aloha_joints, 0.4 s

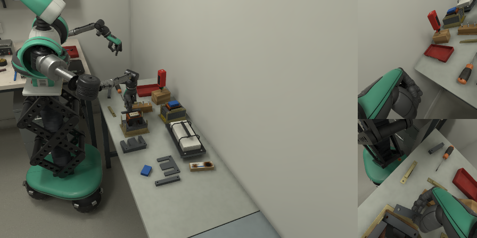R joints 83 52 -95 103 87 -72 -49, 435 -203 77, 7 -47 -88, -15 87 -47, 6, tips 13 35 123, 23 54 124, 6 58 123, -10 43 56, -22 42 51. L joints -9 59 21 130 63 -76 8, 410 323 195, 0 1 -100, -95 30 0, 0, tips 21 -44 81, 18 -47 124, 6 -44 75, -10 -40 66, -22 -39 59. Torso joints 294. Base. Camera 286 -1535 1005, 26 76 -59, 96 -27 8
[-0.154, 1.031, 0.372, 2.267, 1.107, -1.333, 0.143, 0.00, 0.021, -0.044, 0.081, 0.018, -0.047, 0.124, 0.006, -0.044, 0.075, -0.010, -0.040, 0.066, -0.022, -0.039, 0.059, 1.452, 0.909, -1.665, 1.790, 1.520, -1.259, -0.862, 0.06, 0.013, 0.035, 0.123, 0.023, 0.054, 0.124, 0.006, 0.058, 0.123, -0.010, 0.043, 0.056, -0.022, 0.042, 0.051, 0.294, 0.000, 0.000, 0.000]

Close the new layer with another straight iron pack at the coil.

[-0.155, 1.030, 0.374, 2.268, 1.107, -1.333, 0.144, 0.00, 0.021, -0.044, 0.081, 0.018, -0.048, 0.125, 0.006, -0.044, 0.074, -0.010, -0.040, 0.066, -0.022, -0.039, 0.059, 1.438, 0.941, -1.684, 1.821, 1.439, -1.222, -0.802, 0.00, 0.018, 0.060, 0.112, 0.021, 0.042, 0.119, 0.005, 0.046, 0.118, -0.010, 0.043, 0.056, -0.021, 0.042, 0.051, 0.294, 0.000, 0.000, 0.000]
